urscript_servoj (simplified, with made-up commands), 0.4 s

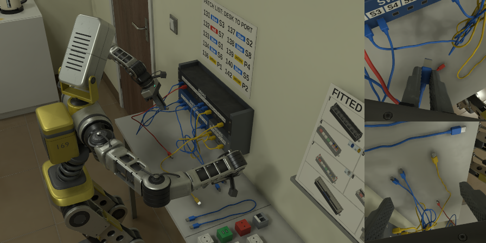R joints 101 80 -103 87 -56 83 96, 413 -389 186, 2 53 -85, -100 3 0, 100. L joints 107 49 -98 128 -100 67 43, 415 101 235, 41 -27 -87, -63 -78 -5, 14. Torso joints 372. Base. Camera -209 -1341 1245, 37 73 -57, 89 -45 0
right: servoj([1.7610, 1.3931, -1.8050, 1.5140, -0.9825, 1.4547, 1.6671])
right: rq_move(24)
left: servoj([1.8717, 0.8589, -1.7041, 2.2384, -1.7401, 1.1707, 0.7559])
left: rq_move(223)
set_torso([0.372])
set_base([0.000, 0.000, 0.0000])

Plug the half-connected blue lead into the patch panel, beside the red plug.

right: servoj([1.7559, 1.3927, -1.8079, 1.5137, -0.9826, 1.4481, 1.6630])
left: servoj([1.9940, 0.7655, -1.6618, 2.1381, -1.6820, 1.3666, 1.1464])
left: rq_move(255)
set_torso([0.375])
set_base([0.000, 0.000, -0.0001])
